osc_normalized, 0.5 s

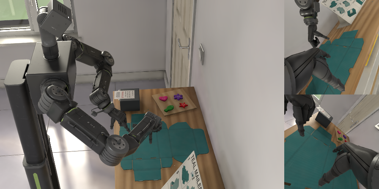R 474 -43 98, 0 0 -100, 22 98 0, 61, tips 13 -11 103, 13 89 104, 5 37 63, -9 34 56, -18 33 51. L 320 20 89, 9 -5 -99, -89 44 -10, 61, tips 13 11 103, 13 -89 104, 5 -36 63, -9 -34 56, -18 -33 50. Base. Camera 363 -1424 1397, 4 80 -60, 100 -6 -2

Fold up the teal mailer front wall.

[-0.007, -0.001, -0.119, 0.000, 0.000, 0.000, 0.09, 0.001, 0.084, -0.035, -0.005, -0.092, -0.047, 0.000, 0.000, 0.000, 0.000, 0.000, 0.000, 0.000, 0.000, 0.000, 0.006, 0.001, -0.091, 0.000, 0.000, 0.000, 0.11, 0.001, -0.084, -0.035, -0.002, 0.087, -0.041, 0.000, 0.000, 0.000, 0.000, 0.000, 0.000, 0.000, 0.000, 0.000, 0.000, 0.000, 0.000]
